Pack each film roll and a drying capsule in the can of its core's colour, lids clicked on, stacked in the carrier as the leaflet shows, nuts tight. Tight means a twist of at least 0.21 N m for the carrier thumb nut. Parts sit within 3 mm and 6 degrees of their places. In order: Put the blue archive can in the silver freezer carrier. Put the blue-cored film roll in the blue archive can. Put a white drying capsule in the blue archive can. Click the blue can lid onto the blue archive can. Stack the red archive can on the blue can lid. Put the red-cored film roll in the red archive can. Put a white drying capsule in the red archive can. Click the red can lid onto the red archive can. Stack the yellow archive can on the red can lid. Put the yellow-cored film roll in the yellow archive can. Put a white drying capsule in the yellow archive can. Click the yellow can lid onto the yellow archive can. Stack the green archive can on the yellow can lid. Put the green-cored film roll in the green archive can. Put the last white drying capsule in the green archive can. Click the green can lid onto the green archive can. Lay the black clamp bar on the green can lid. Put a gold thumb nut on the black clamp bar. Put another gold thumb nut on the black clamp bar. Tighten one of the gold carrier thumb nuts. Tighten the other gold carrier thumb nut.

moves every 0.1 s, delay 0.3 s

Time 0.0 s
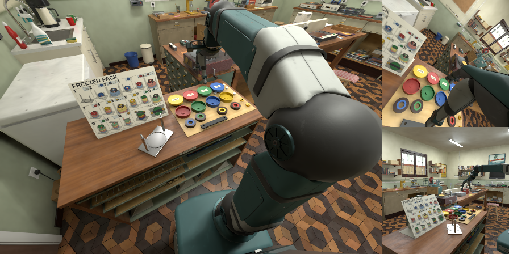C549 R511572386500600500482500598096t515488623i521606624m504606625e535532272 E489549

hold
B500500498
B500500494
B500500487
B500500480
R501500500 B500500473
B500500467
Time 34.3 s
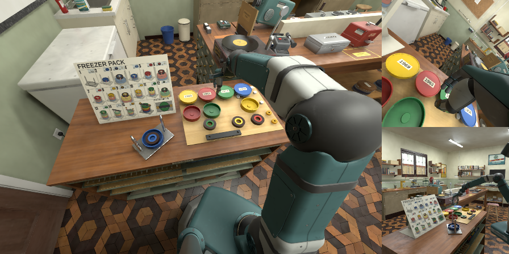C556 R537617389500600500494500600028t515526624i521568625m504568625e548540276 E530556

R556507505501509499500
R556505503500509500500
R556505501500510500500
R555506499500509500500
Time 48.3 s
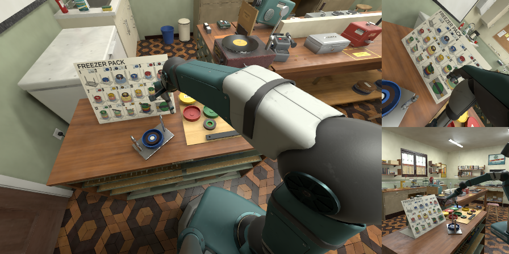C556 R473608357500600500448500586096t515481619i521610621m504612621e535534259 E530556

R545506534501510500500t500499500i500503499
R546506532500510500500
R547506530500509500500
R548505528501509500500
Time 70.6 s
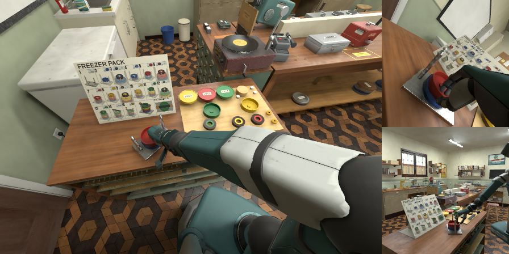C556 R461634320483597518432475569014t515532624i521561626m504562625e538531248 E530556

R500453500m500519500
R501449502
R505452506499502500500
R517471518498507499500
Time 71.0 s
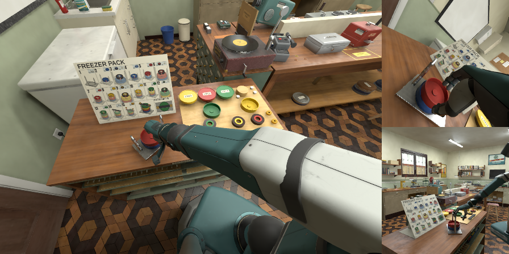C556 R461622320483597518432475569061t515509625i521586626m504583626e543530243 E530556

R530491531498511499500m500501500
R536502536498513499500
R540507536497513499500
R543508535498513499500
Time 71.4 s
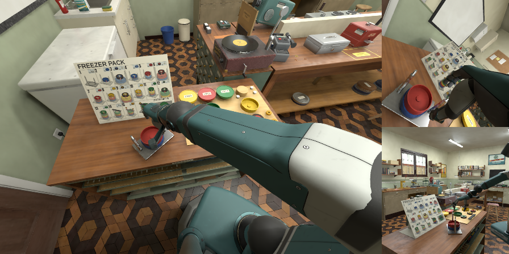C556 R466605326484597517437477574073t515503624i521590626m504590626e550529236 E530556

R545508534498513499500
R547508532498513499500
R548509529497513499500
R550509527497514500500
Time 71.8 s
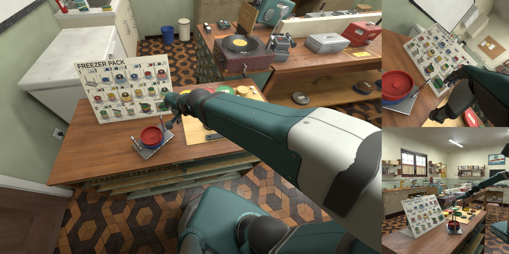C556 R483608340488598515452481586073t515502624i521590626m504591626e549530239 E530556

R552508525498514500500
R552508523498513499500
R553509521498513499500
R555509517498513500500
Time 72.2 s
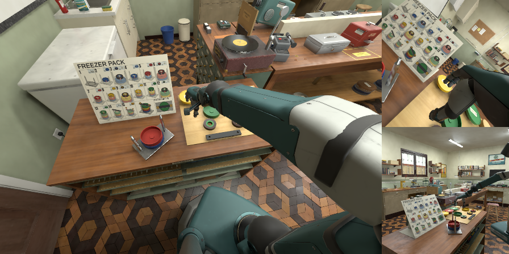C556 R503611352491599513471485594073t515502624i521590626m504591626e548530242 E530556

R556508515498513500500
R556508512497513500500
R556509510497513500500
R557508508498513500500
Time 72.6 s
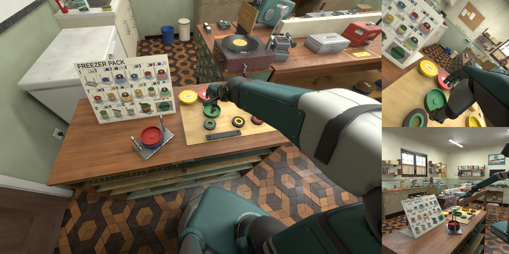C556 R525615360493599511490489599073t515502624i521590626m504591626e549530246 E530556

R557508505498513500500
R557508502498513501500
R557509500498513501500
R558509497497513501500
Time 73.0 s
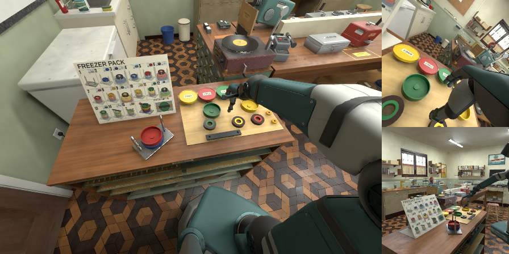C556 R548618363494600508509493599073t515502624i521590626m504591626e551531250 E530556

R557509495497513501500
R555510492498512501500
R551513491498511500500
R537517492499508500500
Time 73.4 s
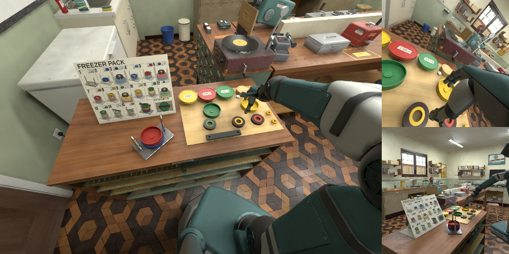C556 R571621363493600505529497596073t515502624i521590626m504591626e554531253 E530556

R522519495500505500500
R510513497
hold
hold
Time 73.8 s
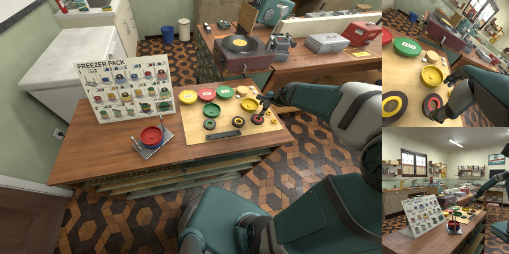C556 R588627360492600504542500591073t515502624i521590626m504591626e558533257 E530556

hold
hold
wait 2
R501508500
R501517500
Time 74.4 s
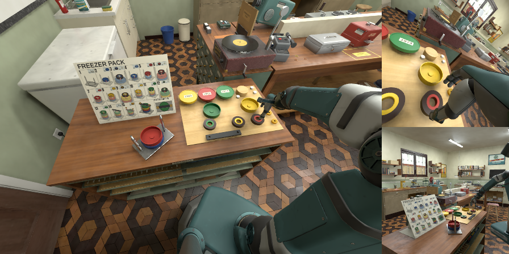C556 R590630359493600504543500590073t515502624i521590626m504591626e559533258 E530556

R501523500
R501525500
R500521500
R500517500
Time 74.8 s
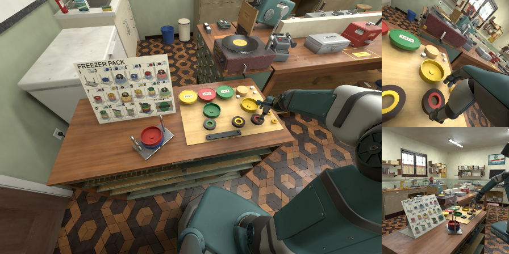C556 R590634359493600504543500590073t515502624i521590626m504591626e560534260 E530556

R500509499
hold
R500500500
hold
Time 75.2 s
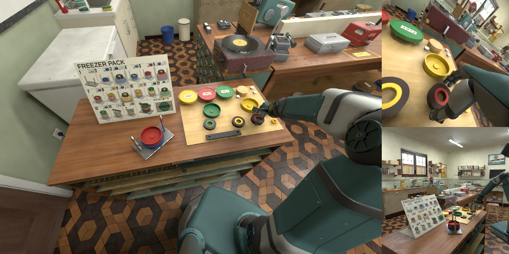C556 R590643359493600504543500590073t515502624i521590626m504591626e561536265 E530556

Rt500506500i500497500m500495500
hold
Rt500506500i500497500m500495500
Rt500505500i500497500m500495500
Rt500501500i500497500m500495500
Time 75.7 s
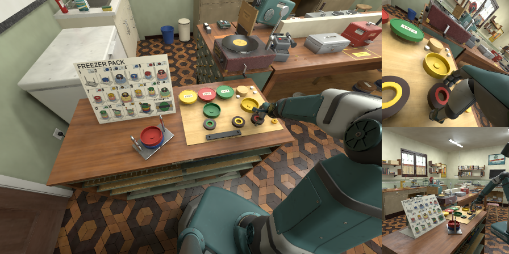C556 R590643359493600504543500590071t515503624i521590626m504590626e562536265 E530556

Ri500497500m500500499
Rt500503500i500500499m500499499
Rt500508500i500499500m500499500
Rt500512500i500496500m500496500
Rt500512500i500494500
R500498500i499493500m500494499
R500488500
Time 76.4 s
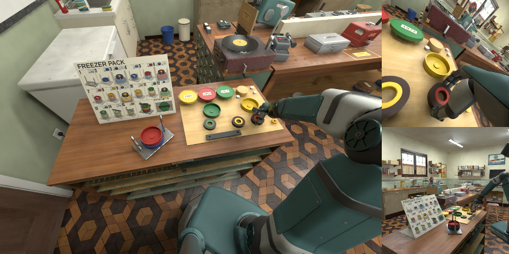C556 R590643359493600504543500590063t515508624i521586625m504585625e562536265 E530556

R499477500
R494468501500499500500i500494500
R485464503500497500500
R470470504499493500500
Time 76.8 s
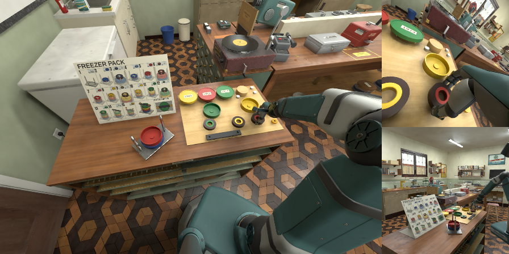C556 R590641359493600504543500590061t515510625i521585625m504585625e561535264 E530556

R457480505499490500500
R451485505500489500500
R448487503500489500500
R446487500500489501500
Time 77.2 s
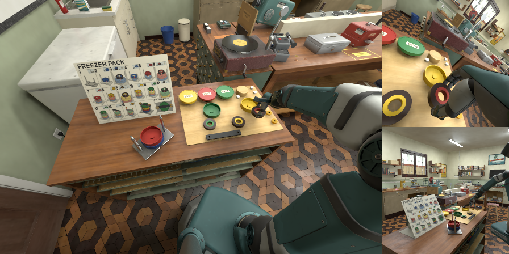C556 R583628360493600503538500592061t515509625i521585626m503585625e557533257 E530556

R446487498500489501500
R447487496500489501500
R446487494500488500500
R446488491500488500500
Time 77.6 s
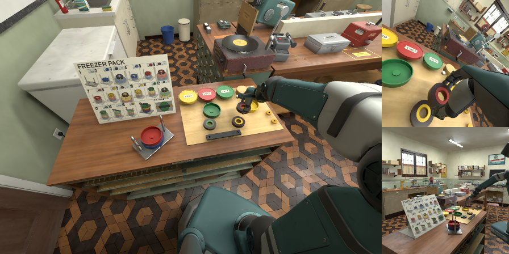C556 R562621361493600502522500598061t515509625i521585626m503585625e553531252 E530556

R447487489500489501500
R447487486500489501500
R448487484500488501500
R449487482500488501500
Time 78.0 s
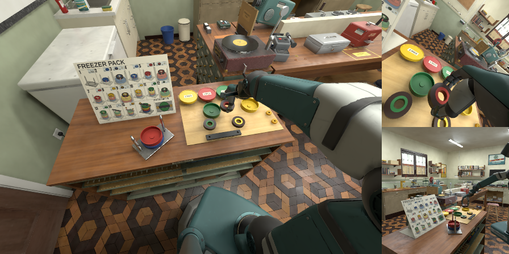C556 R540616359493600500504500600061t515509625i521585626m503585625e550530248 E530556

R449487480500488501500
R450487478500488501500
R451488477499488500500
R449490478499488500500
